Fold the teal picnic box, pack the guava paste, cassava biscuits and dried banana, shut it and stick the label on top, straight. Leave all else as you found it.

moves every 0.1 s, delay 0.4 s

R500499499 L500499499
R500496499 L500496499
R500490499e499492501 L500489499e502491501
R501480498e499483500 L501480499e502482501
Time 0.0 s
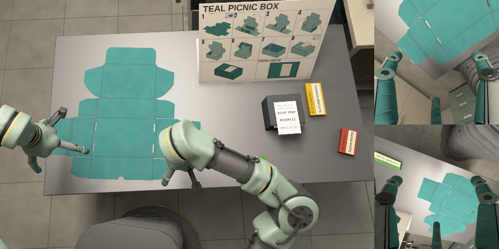C575 R498704278500600500401500513142t500418647i571541647m429541647e558666247 L407710287500600500599500487142t500582647i571459647m429459647e346673260

R501471498e499474500 L501471498e502474501
R501468498e499471500 L501468498e502471501
R500469498e499471501 L501469498e502471501
R500471499e499472501 L501470499e502472502
R500475499e500475502 L500475499e501475502
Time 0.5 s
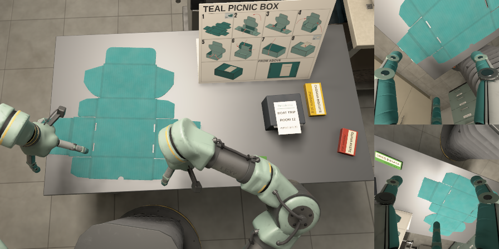C575 R498701279500600500401500513142t500418647i571541647m429541647e557661247 L407707287500600500599500487142t500582647i571459647m429459647e346668260

R500483499e501483502 L500482499e500482502
hold
hold
hold
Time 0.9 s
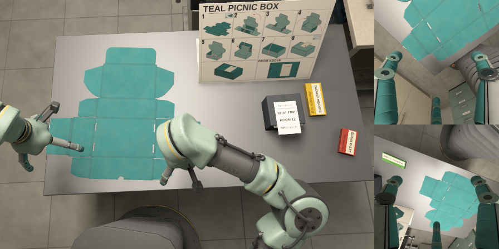C575 R498691278500600500401500513142t500418647i571541647m429541647e557652246 L407697287500600500599500487142t500582647i571459647m429459647e346659260

R501498499
hold
hold
B498500502
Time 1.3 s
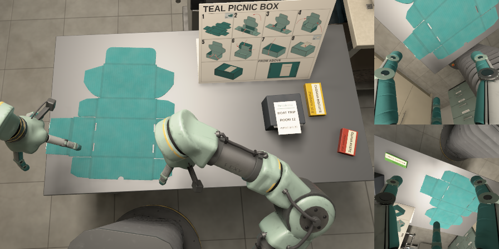C575 R498688278500600500401500513142t500418647i571541647m429541647e558650247 L407694287500600500599500487142t500582647i571459647m429459647e346657260

B489503509
B474506521
B459508533
B450510541
B447511543
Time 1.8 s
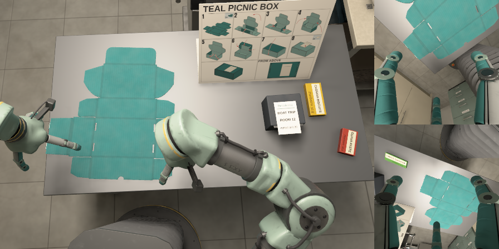C575 R498689279500600499401500512142t500418647i571541647m429541647e556649246 L406694286500600499599500488142t500582647i571459647m429459647e345657257

B450510540
B460508533
B475505521
hold
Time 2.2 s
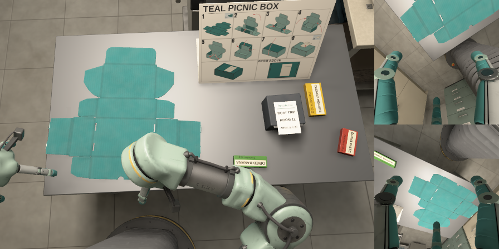C575 R479687261500600500400500501142t500418647i571541647m429541647e542649238 L387693259500600500600500499142t500582647i571459647m429459647e329656225

hold
hold
hold
hold
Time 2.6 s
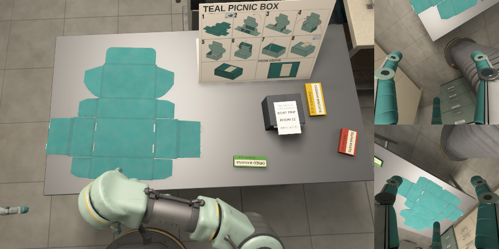C575 R469688251500600500400500495142t500418647i571541647m429541647e534650232 L377694243500600500600500506142t500582647i571459647m429459647e324657207

hold
hold
hold
hold
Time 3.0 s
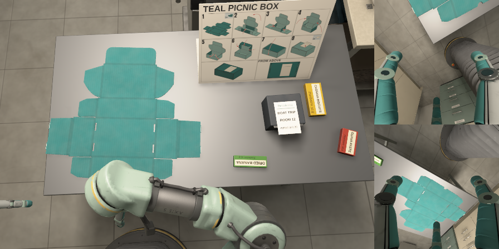C575 R470688254500600499400500495142t500418647i571541647m429541647e534649233 L378694246500600499600500506142t500582647i571459647m429459647e323657207

hold
hold
hold
hold
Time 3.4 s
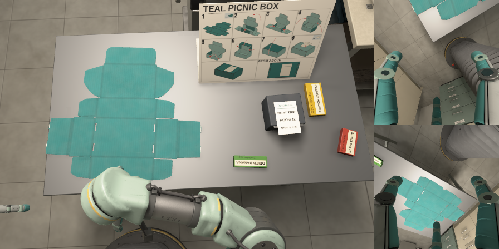C575 R470688253500600500400500495142t500418647i571541647m429541647e534649233 L378694245500600500600500506142t500582647i571459647m429459647e323657207

R504511517504504503500t500502500i499499500m501499500 L503502505500492498500t500498500i498501500m502501500
R507525536507508506500t500510500i492495500m508495500 L505506513501484497500t500490500i491505500m509505500
R511536551510511509500t500512500i490494500m510494500 L507510519501478496500t500488500i490506500m510506500
R512539556511512510500t500510500i491495500m509495500 L507511521501476495500t500489500i490506500m510506500
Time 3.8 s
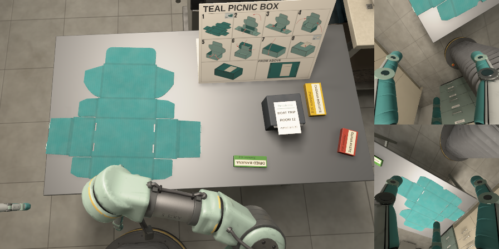C575 R469688253500600500400500495142t500418647i571541647m429541647e534649233 L378694245500600500600500506142t500582647i571459647m429459647e323657207

R512539557512512510500t500507499i491495499m509495499 L507510520501475495500t500493500i491505500m509505500
R512539556512512510500t500506500i491495500m509495500 L507510519502475495500t500494500i490506500m510506500
R511539555512512510500t500505500i490495500m509495500 L507510518502475495500t500495500i490506500m510506500
R512540556512513510500t500506500i490494500m510494500 L507510519502475494500t500494500i490505500m510505500
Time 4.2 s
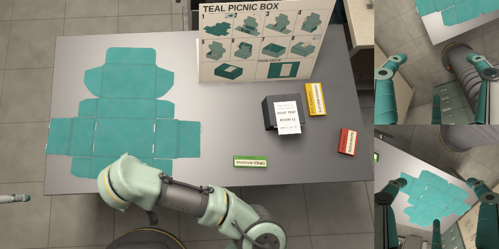C575 R472697267493599509400492504124t500430647i561535647m439535647e538659234 L380697250504600501597496525124t500570647i561465647m439465647e324660209

R511540557512513510500t500507500i490494500m510494500 L507510520501474494500t500493500i490506500m510506500
R511540557512513510500t500508500i492495500m509495500 L507511520501474494500t500492500i496502500m504502500
R511540557512513510500t500508500i496498500m504498500 L507511520501474495500t500492500i496502500m504502500
R511540556512513510500t500508500i497499500m503499500 L507510519502475495500t500491500i498502500m502502500
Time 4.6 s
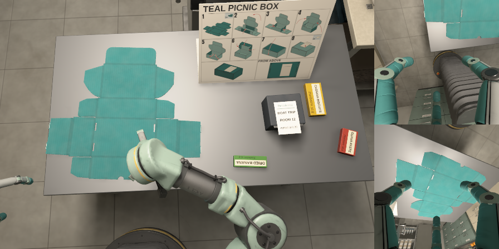C575 R475710286484596523403480516103t500437647i550529647m450529647e542672235 L382700256509599504586490551101t500563647i549472647m451472647e325665212

R511540556513512510500t500497500i498499500m502499500 L507510519502475495500t500501500i495503500m505503500
R511540556513512510500t500505500i487492498m513492498 L507510519502475495500t500489499i480511496m520511496
R510540556513512510500t500503500i500499500m500499500 L507510519501475495500t500497500i499500500m501500500
R509538554512512510500i502501500m498501500 L506510520501475495500t500486498i490506498m510506498e510520511
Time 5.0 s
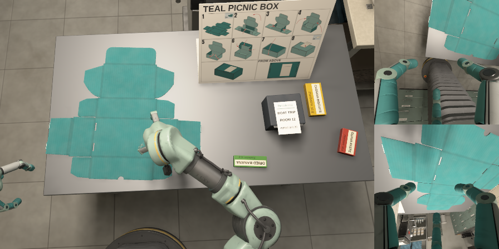C575 R478723305478590537409467526085t500447647i543525647m457525647e542686236 L384704263513599508567485573086t500552647i543475647m457475647e327671215

R507527539509509507500t500503500 L506510520501475494500t500502500i510495501m490495501e509520510
R504515521t500502500 L507511519502475494500t500503500e511520511
L507510519502474495500
L507511519502475495500
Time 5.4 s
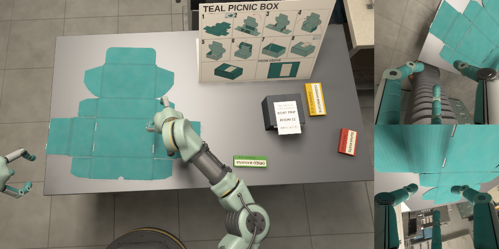C575 R482736324474582552418454532077t500450647i539522647m461522647e538699237 L386708270516598514543481588067t500545647i534480646m466480646e329676218

L507509519502475495500
L507510520501475494500
L507510520501475494500
L508511520501475494500
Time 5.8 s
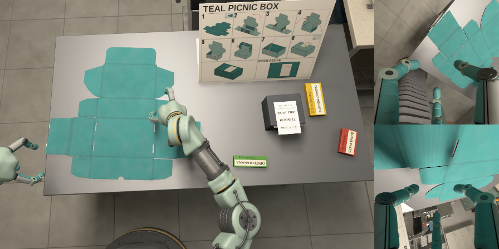C575 R483741329474578556421450534079t500452647i541524647m459523647e536704237 L388712277517597520515477596079t500548647i541477646m459477646e332682220

L507510519500475493500
L507510520500475492500
L507510520499476491500
L507511520499476490500
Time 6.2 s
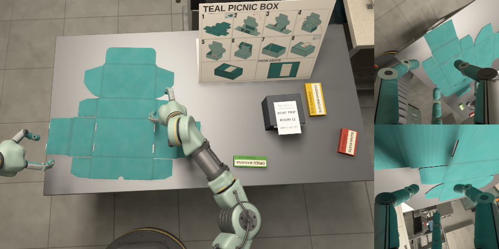C575 R483740330474578557421449534079t500452647i541524647m459523647e536704237 L391715284517595526487476596080t500548647i542476646m458476646e335686223

L507511520498477489500
L506511520498477488500e513515506
L506510520498478488500
L506510519498478488500
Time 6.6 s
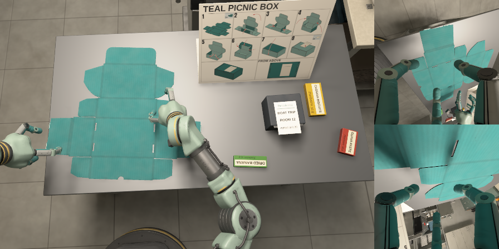C575 R483740330474578557421449534079t500452647i541524647m459523647e536704237 L393719291518594529459480589080t500548647i542476646m458476646e339691226

L507511519498478488500e513514505
L507511519498477487500e512512505
L507511520498477487500
L507510520498477487500
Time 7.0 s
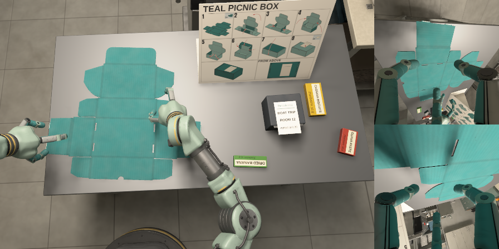C575 R483740330474578557421449534079t500452647i541524647m459523647e536703237 L395722298523592532436489576080t500548647i542476646m458476646e343696227

L506510520498477488500e514511505
L506510519498478488500e514511505
L507510519498478488500e515511505
L507511519498478487500e514510505
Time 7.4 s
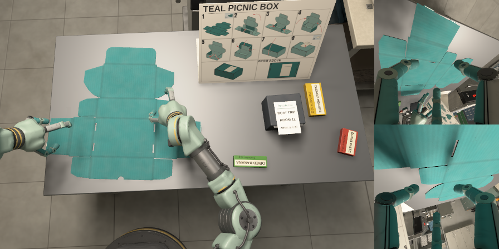C575 R483740330474578557421449534079t500452647i541524647m459523647e536703237 L398726305527589536418502557080t500548647i542476646m458476646e346700229

L507511519498477487500e514508505
L506510519498477487500
L506510519498477488500
L507510519498478488500e517507506
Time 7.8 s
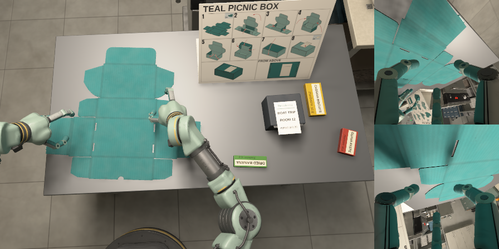C575 R483740330474578556421449534079t500452647i541524647m459523647e536703237 L400730312529587540408515535080t500548647i542476646m458476646e350703230

L507511519498478488500e517506506
L507510520498477487500e516504505
L507510520498477487500e517502506
L507510519498477487500
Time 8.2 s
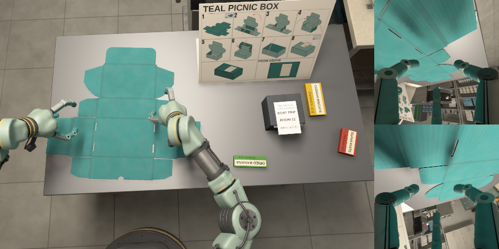C575 R483740330474578557421449534079t500452647i541524647m459523647e536703237 L402734318530584546405529511080t500548647i542476646m458476646e354706231

L507510519498478488500e519501506
L506509518499479489500e520502507
L505506513499484492500e516500505
hold
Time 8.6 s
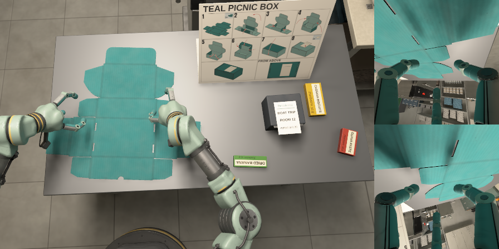C575 R483740330474578557421449534079t500452647i541524647m459523647e536703237 L404738325530581551410542486080t500548647i542476646m458476646e358707233

hold
hold
hold
hold
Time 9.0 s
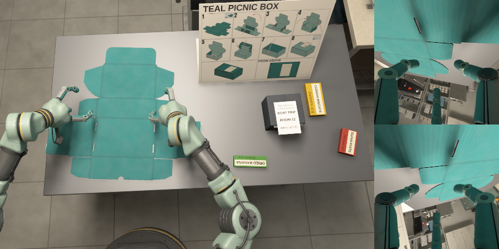C575 R483740330474578556421449534079t500452647i541524647m459523647e536703237 L406740331527579555419550469080t500548647i542476646m458476646e363708234

hold
hold
R499497498 L500497497
hold
hold
R499497498
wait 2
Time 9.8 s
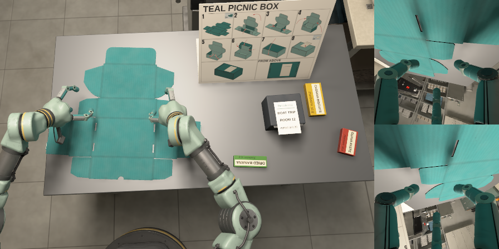C575 R483740329474578556421449534079t500452647i541524647m459523647e536703237 L406740331527579555420550468080t500548647i542476646m458476646e362708234

hold
R500509498 L499509498
R499519498 L499518498
R499525498 L499525498
R499522498 L500523498
R498515495 L502515494
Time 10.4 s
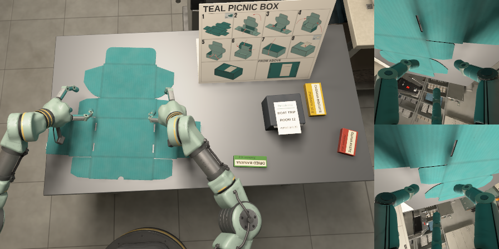C575 R482740329474578557421449534079t500452647i541524647m459523647e536703237 L406740331527579556420550468080t500548647i542476646m458476646e362708234

R496507490 L503507488
R492502480499497500500 L499501477499501500500
R488500471497494499500 L494499466497502501500
R486500465496491498500 L489500457496503502500
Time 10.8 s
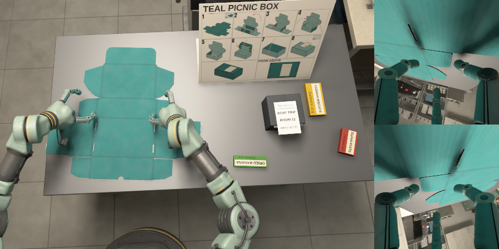C575 R482748329474578556421449534079t500452647i541524647m459523647e535708236 L406748330527579555420550468080t500548647i542476646m458476646e363712233

R484500462495490498500 L488500453495503502500
R485500462495490497500t500498500 L487500453495503502500
R484500462495490497500 L487500454495503502500
R486500466496491498500 L489500458496503502500
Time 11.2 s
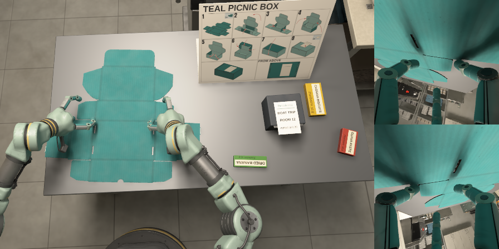C575 R479749322472580554419451531078t500453647i541524647m459523647e538708234 L405749322527580553419549468080t500548646i542476646m458476646e356715229

R489500472496493498500 L491500465496503502500
R493500481497495499500 L494500477
hold
L499499495
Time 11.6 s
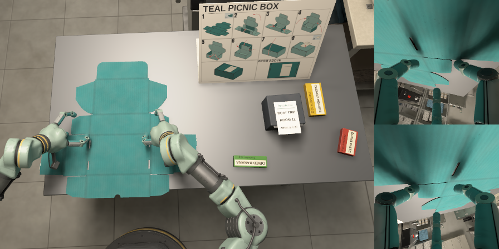C575 R474749310469583546414455524079t500452647i541524647m459523647e542708233 L401749307527583549417545469080t500548647i542476646m458476646e345716223

hold
hold
R505487512500501504500 L503482494500501500500t500499500i499500500m501500500
R510476524501501509500 L506468487499503499500t500494499i492504499m508504499
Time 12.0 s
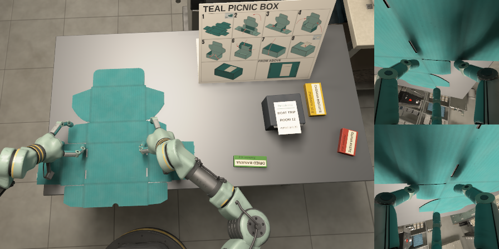C575 R472749305468585543412457521079t500452647i541524647m459523647e542707232 L399749301527585546416544469080t500548646i542476646m458476646e341716220

R513473530501502515500 L515468472498507499500t500483497i479512495m521512495
R513480528501502520500 L523480456496512498500t500471492i465520487m535520487
R513488524501503524500t500501500 L529493444495515498500t500500501i500500501m500500501
R513492522502503525500 L531499440494516497500t500501503i504498504m496497504
R512493521502504526500 L531501439494516497500t500498505i503498507m497498507
